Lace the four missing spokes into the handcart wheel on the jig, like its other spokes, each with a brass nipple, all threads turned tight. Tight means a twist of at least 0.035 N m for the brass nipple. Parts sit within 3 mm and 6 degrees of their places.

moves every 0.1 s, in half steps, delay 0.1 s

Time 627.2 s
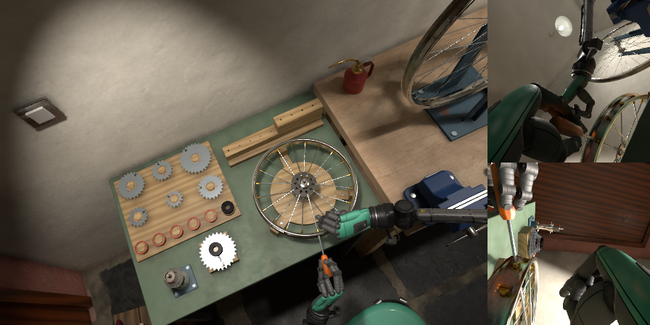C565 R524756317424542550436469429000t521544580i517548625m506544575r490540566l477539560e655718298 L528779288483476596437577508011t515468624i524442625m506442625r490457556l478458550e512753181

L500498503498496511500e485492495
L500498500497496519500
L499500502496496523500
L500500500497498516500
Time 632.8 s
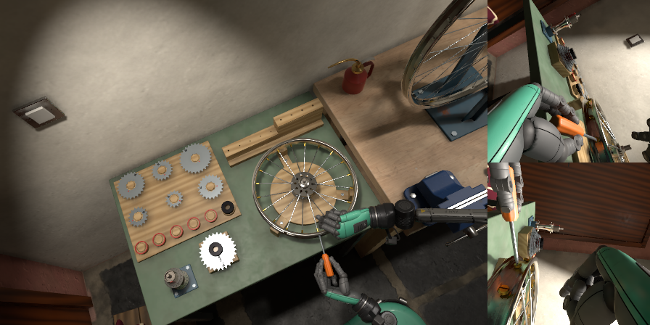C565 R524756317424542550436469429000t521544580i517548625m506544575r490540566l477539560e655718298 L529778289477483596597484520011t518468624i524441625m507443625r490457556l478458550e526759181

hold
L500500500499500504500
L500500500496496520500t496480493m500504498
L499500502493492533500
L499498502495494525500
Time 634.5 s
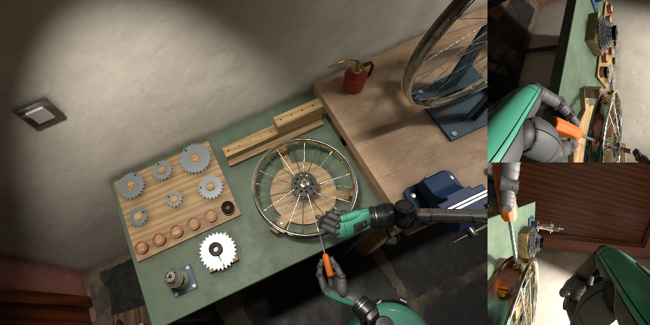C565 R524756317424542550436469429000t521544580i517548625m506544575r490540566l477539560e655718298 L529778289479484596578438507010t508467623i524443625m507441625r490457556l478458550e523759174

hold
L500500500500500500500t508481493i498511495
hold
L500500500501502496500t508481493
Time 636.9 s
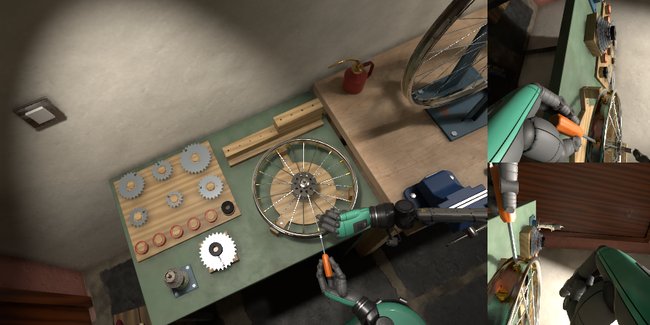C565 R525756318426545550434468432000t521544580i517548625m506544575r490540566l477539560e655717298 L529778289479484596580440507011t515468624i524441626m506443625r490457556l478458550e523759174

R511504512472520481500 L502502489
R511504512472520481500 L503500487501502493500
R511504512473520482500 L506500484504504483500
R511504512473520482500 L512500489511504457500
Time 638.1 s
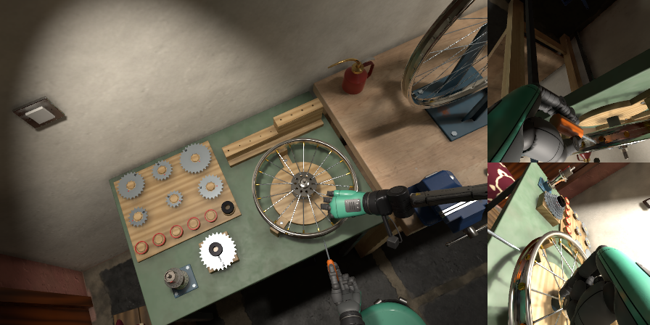C565 R534764325475591532403478485000t521544580i517548625m506544575r490540566l477539560e642682306 L532778285478482596472407476011t515468624i524441626m506443625r490457556l478458550e512752157

R505540504 L500500500519518419500
R511526509 L497500500522518419500
R515508516500500500500 L494502500522518419500
R521500521 L497502500521518420500
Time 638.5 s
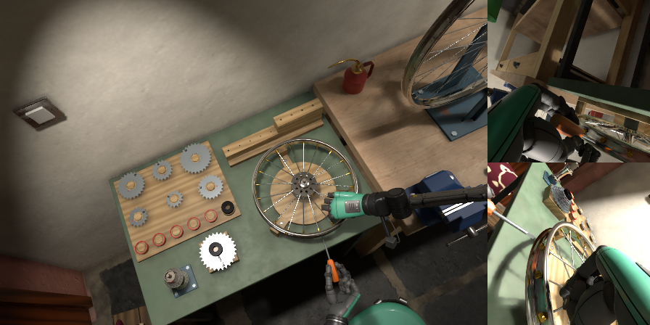C565 R536771327475592531403478486000t521544580i517548625m506544575r490540566l477539560e642688306 L533778285478480596421446471011t515468624i524441626m506443625r490457556l478458550e506747154

R525498529 L499500502521518420500
R525500535i500499500 L500500500521518420500
R523500538 L497500500522520422500
R520500538 L497500500524520420500
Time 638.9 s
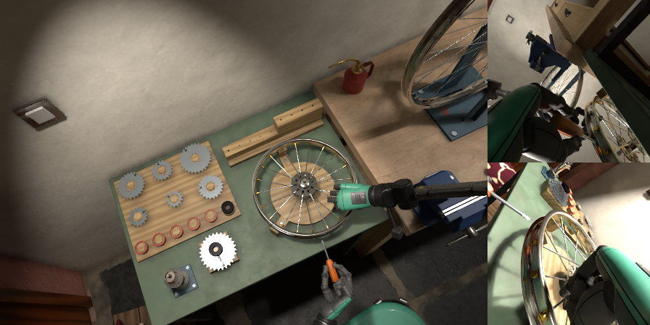C565 R541771333475592531403478486000t521544580i517548624m506544575r490540566l477539560e643683306 L532778285479479595402505479011t515468624i524441626m506443625r490457556l478458550e504748159

R516498540 L497500500522520422500e528524556
R511498536 L500500500521520420500
R508498531 L500500500520518425500
R505500522 L503500500512510452500
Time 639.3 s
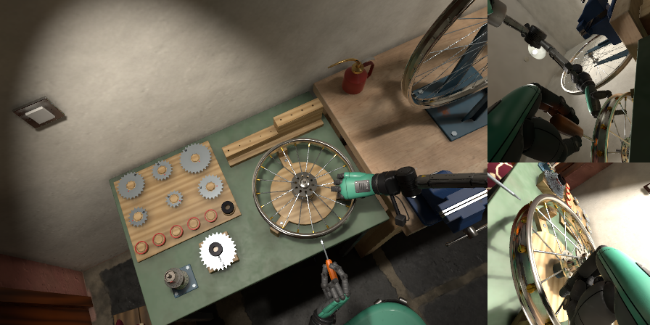C565 R544771341475592531403478486000t521544580i517548624m506544575r490540566l477539560e639678306 L531779285480476595422562499011t515468624i524441626m506443625r490457556l478458550e510753171

R503496515
R502476504
R500458497
R497450492502498501500e511468494
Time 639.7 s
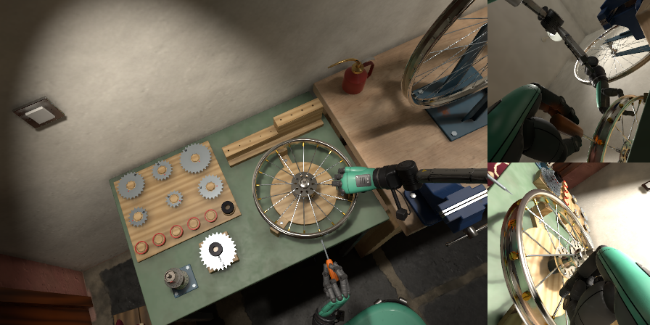C565 R544767344475592531403478486000t521544580i517548624m506544575r490540566l477539560e637675305 L532779285479476595431572503011t515468624i524441626m506443625r490457556l478458550e514755175

R495456488505496504500
R487472475513490509500 Lt502480493i497515494m500505498
R479486463521484515500
R476494461524480518500
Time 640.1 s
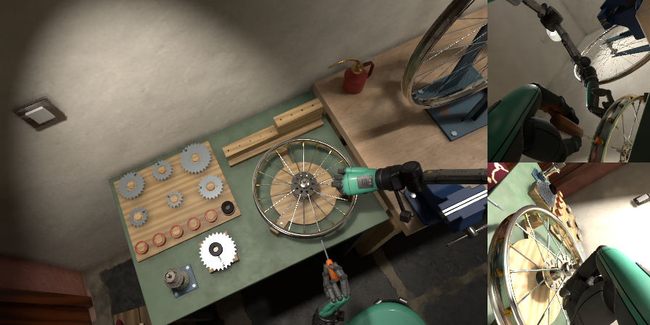C565 R542759340469588536405475479000t521544580i517548624m506544575r490540566l477539560e642673305 L532779285479476595431572503011t515468624i523441626m506443625r490457556l478458550e514755175

R474494462527480518500
R474496459527480518500
R476496461526480519500
R476496461527480521500
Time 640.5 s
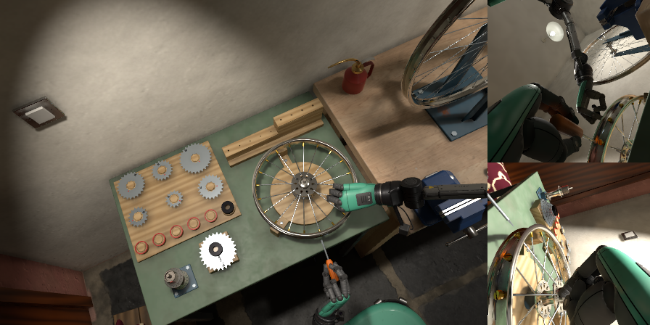C565 R535758332452575546414469460000t521544580i517548624m506544575r490540566l477539560e652690305 L532779285479476595431572503011t515468624i523441626m506443625r490457556l478458550e514755175

R476498461527480521500
R474498462526480519500
R473496461526480519500
R473496461527480521500
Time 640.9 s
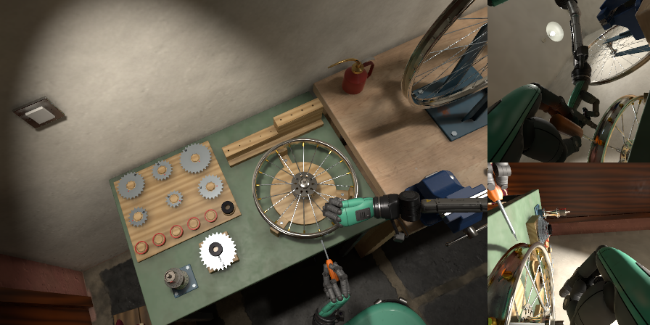C565 R530757324437559550424467443000t521544580i517548624m506544575r490540566l477539560e656706302 L532779285479476595431572503011t515468624i523441626m506443625r490457556l478458550e514755175

R473498464524482518500
R483498477515490510500
hold
hold
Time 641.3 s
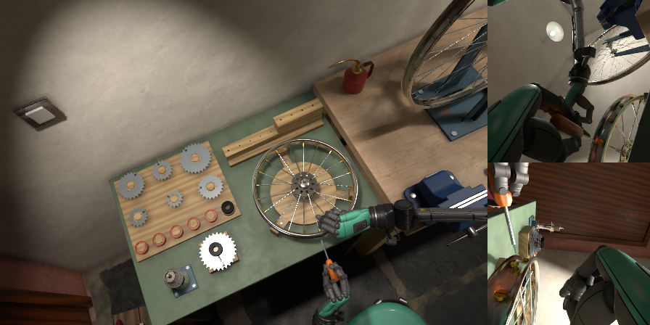C565 R524756317425542550436470430000t521544580i517548624m506544575r490540566l477539560e655716299 L532779285479476595431572503011t515468624i523441626m506443625r490457556l478458550e514755175

hold
L497500503499506504500
L492500506495510509500
L493498508497506510500
L498498509498502509500
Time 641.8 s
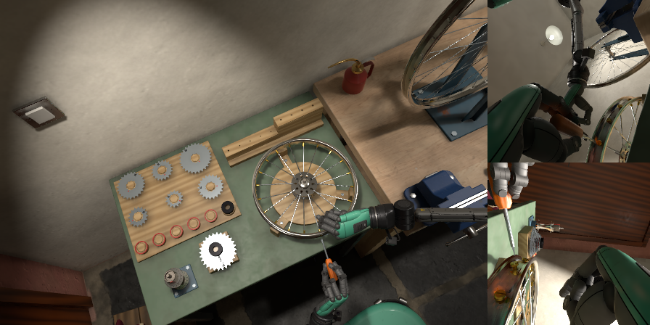C565 R524755317425542550436469430000t521544580i517548624m506544575r490540566l477539560e655716299 L531779286483477596428570504011t515468624i523441626m506443625r490457556l478458550e512754175

hold
R501500498
hold
hold
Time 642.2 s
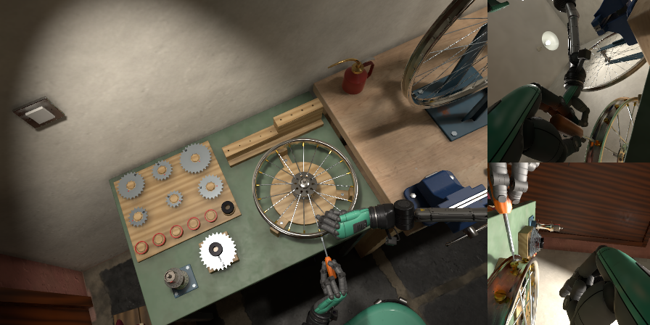C565 R524756317425543550436469430000t521544580i517548624m506544575r490540566l477539560e655716299 L531779287485477596426567504011t515468624i523441626m506443625r490457556l478458550e511754176

hold
L499498502
L497498503
L497498503
hold
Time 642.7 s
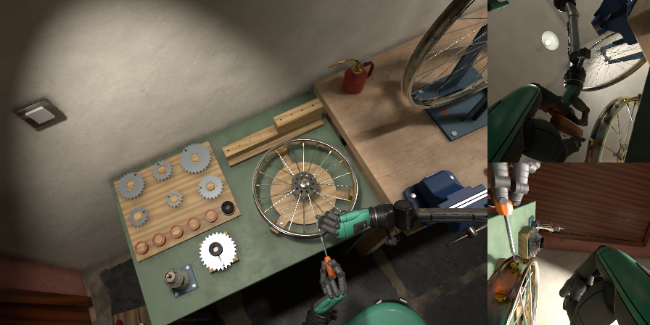C565 R524756317425543550436469430000t521544580i517548624m506544575r490540566l477539560e655716299 L531779287485477596426567504011t515468624i523441626m506443625r490457556l478458550e511754176

hold
L502498501500500497500
L503498500498500496500
hold
L500500500
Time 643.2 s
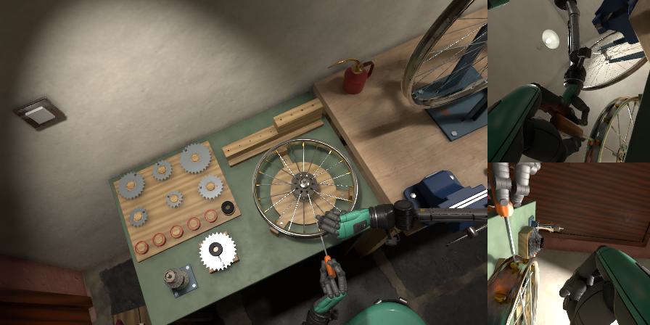C565 R524756317425543550436469430000t521544580i517548624m506544575r490540566l477539560e655716299 L531778287485478596427568504011t515468624i523441626m506443625r490457556l478458550e511754176

L499500502501500498500
Lt501480493
L499500502
hold
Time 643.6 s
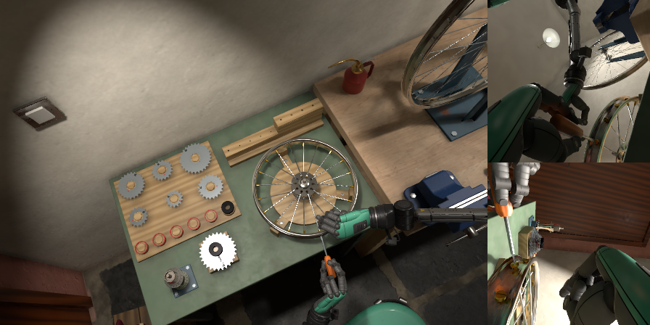C565 R524756317425543550436469430000t521544580i517548624m506544575r490540566l477539560e655716299 L531779287484478596428569504011t515468624i523441626m506443625r490457556l478458550e512754176

L502500501499500502500
L502500501499500504500
hold
L499498502
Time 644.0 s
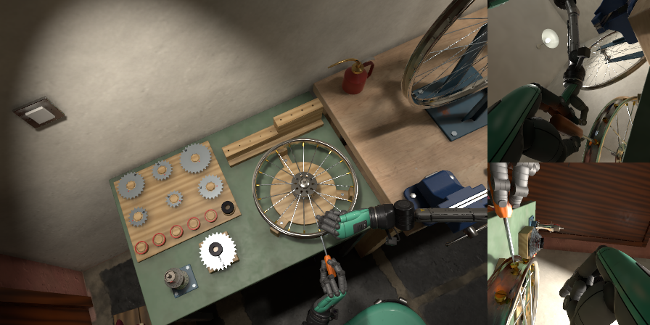C565 R524756317425543550436469430000t521544580i517548624m506544575r490540566l477539560e655716299 L531779288485478596427568504011t514468624i523441626m506443625r490457556l478458550e511754176

L500498503499500502500
L499498504499498504500
L499498502499498507500
L499498502498498509500
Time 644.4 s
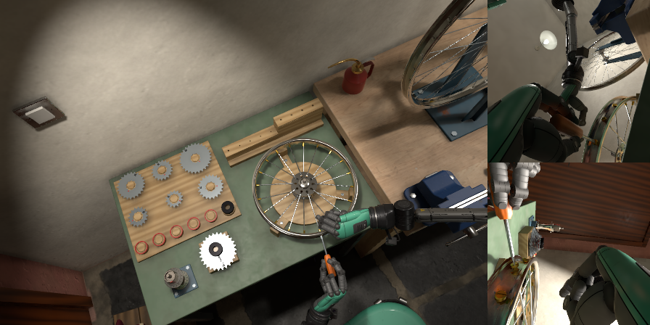C565 R524756317425543550436469430000t521544580i517548624m506544575r490540566l477539560e655716299 L531779288485478596426567503011t514468624i523441626m506443625r490457556l478458550e511753176

L500498500497496516500
L500498500496496520500
L500500500495498515500
hold
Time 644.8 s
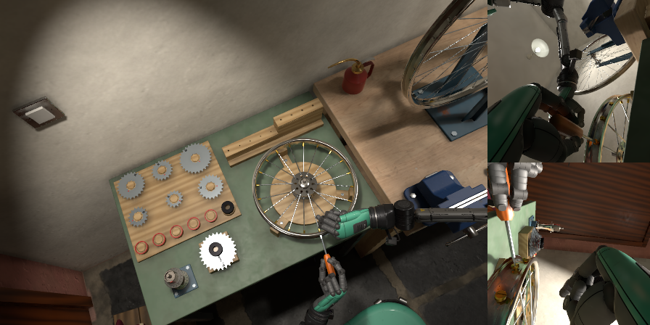C565 R524756317425543550436469430000t521544580i517548624m506544575r490540566l477539560e655716299 L530778289484478596420559500011t514468624i523441626m506443625r490457556l478458550e509752174

hold
hold
L500498500497494519500
L502496501490488542500
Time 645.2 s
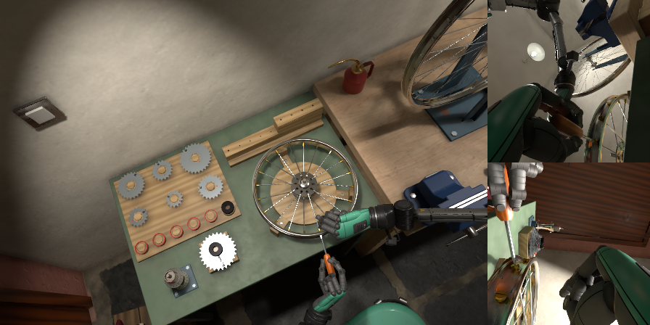C565 R524756317425543550436469430000t521544580i517548624m506544575r490540566l477539560e655716299 L530778289485479597417556499011t514468624i523441626m506443625r490457556l478458550e508752174

L503496500482484564500
L506496500478480581500e462470449
L506496500477478588500
L506498500477480591500t503481493
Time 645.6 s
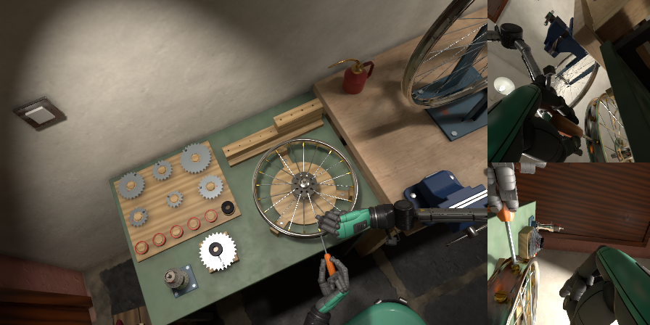C565 R524756317425543550436469430000t521544580i517548624m506544575r490540566l477539560e655716299 L531778289482482597402513484011t514468624i523441626m506443625r490457556l478458550e502748165

L503500500476480593500
L501500498474480591500
L501500498476480590500
L500502500476482590500e515516516
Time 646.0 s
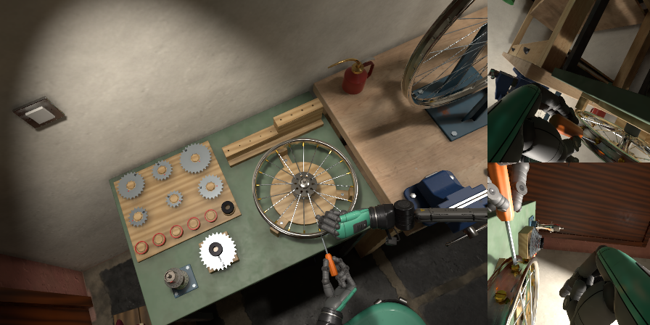C565 R524756317425543550436469430000t521544580i517548624m506544575r490540566l477539560e655716299 L532778289478485596421445474011t515468624i523441626m506443625r490457556l478458550e501746159

L500502500474480591500
L500502500474480591500
L502500501477480591500
L502502501477480591500
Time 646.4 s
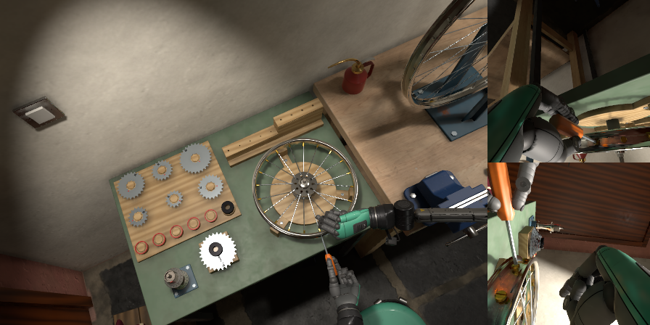C565 R524756317425543550436469430000t521544580i517548624m506544575r490540566l477539560e655716299 L532778289475486596479404480011t515468624i523441626m506443625r490457556l478458550e506750164

L502504501476478593500
L502504501474478591500
L502502501476480590500
L500504500478480587500
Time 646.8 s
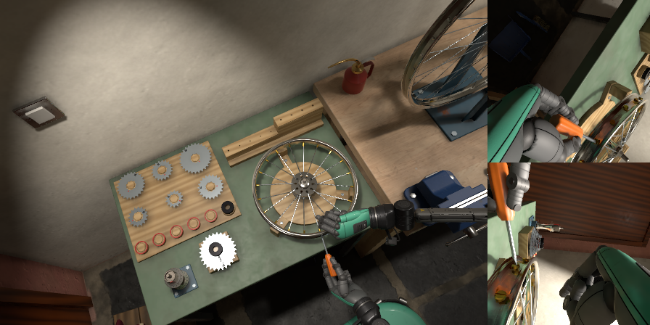C565 R524756317425543550436469430000t521544580i517548624m506544575r490540566l477539560e655716299 L532778289471484594547412499011t515468624i523441626m506443625r490457556l478458550e515756176

L500502500483484572500
L501502498487488552500
L502502494495494522500
L503502490501500498500
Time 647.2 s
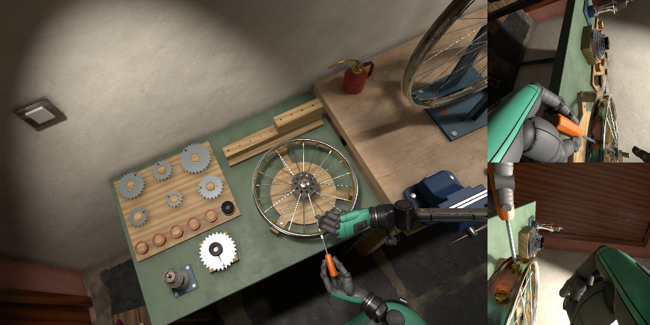C565 R524756317425543550436469430000t521544580i517548624m506544575r490540566l477539560e655716299 L532778289470481593585450517011t515468624i523441626m506443625r490457556l478458550e522757185

L503504487502502489500
L502504489503502487500
L501502493505504478500
L500500497509508465500
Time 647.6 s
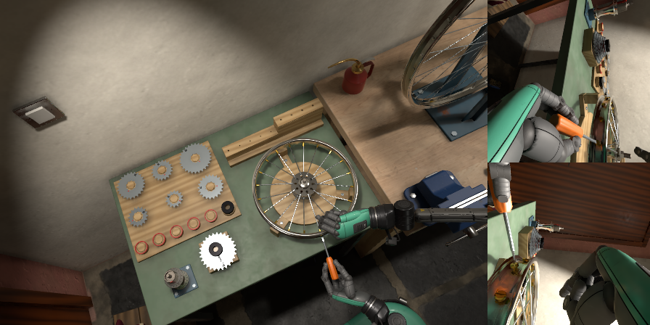C565 R524756317425543550436469430000t521544580i517548624m506544575r490540566l477539560e655716299 L532779287470481593583446516011t515468624i523441626m506443625r490457556l478458550e522757183

L500498500517512441500
L500498500522518416500
L500498497524520405500
L500496497525522403500
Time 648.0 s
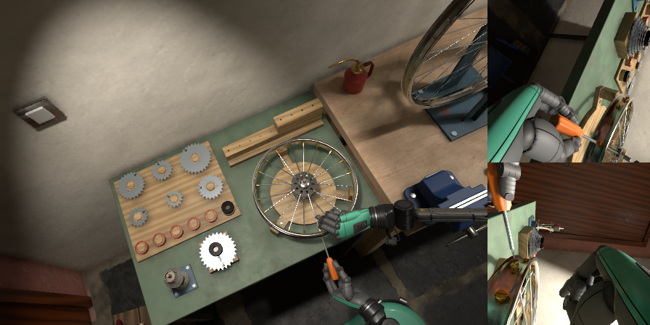C565 R524756317425543550436469430000t521544580i517548624m506544575r490540566l477539560e655716299 L532779287470483594560420505011t515468624i523441626m506443625r490457556l478458550e517756176

L500496500525522403500
L500498500525522403500
L497498500525522403500
L496498499525522400500
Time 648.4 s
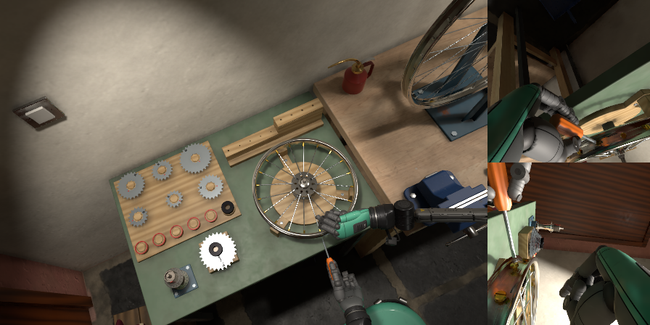C565 R524756317425543550436469430000t521544580i517548624m506544575r490540566l477539560e655716299 L533779286473486595481404481011t515468624i523441626m506443625r490457556l478458550e506750164

L496498499525522400500
L497500497525520403500
L496502499525520403500
L497502500525522403500
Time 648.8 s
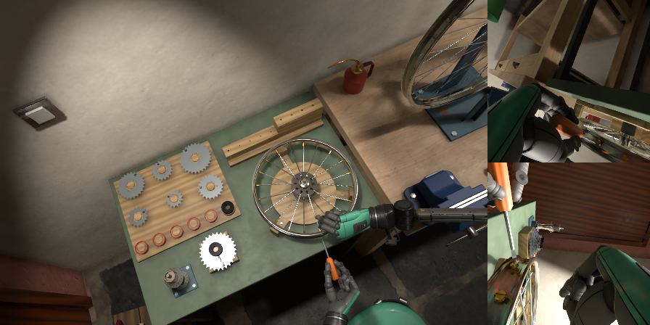C565 R524756317425543550436469430000t521544580i517548624m506544575r490540566l477539560e655716299 L532778286478486596419447474011t515468624i523441626m506443625r490457556l478458550e502746157

L493502502527522404500
L494502500527524404500
L494502500527524404500e532528564
L497502500526522409500
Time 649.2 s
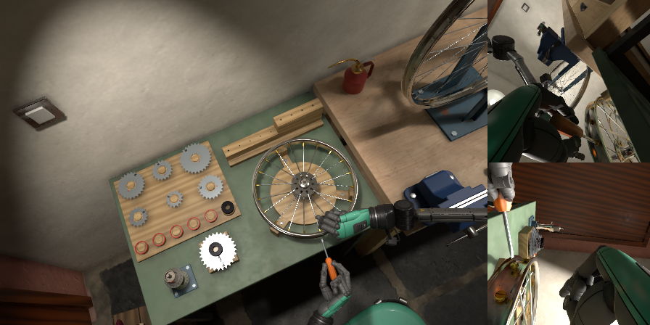C565 R524756317425543550436469430000t521544580i517548624m506544575r490540566l477539560e655716299 L532779286482484597402511483011t515468624i523441626m506443625r490457556l478458550e505749163

L499500502518516436500
L500500503509508468500
hold
hold
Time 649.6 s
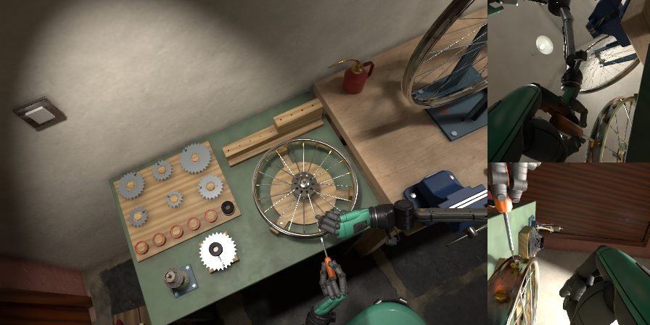C565 R524756317425543550436469430000t521544580i517548624m506544575r490540566l477539560e655716299 L531779286485478596422563502011t515468624i523441626m506443625r490457556l478458550e512754173

hold
L502500501500500500500
hold
hold
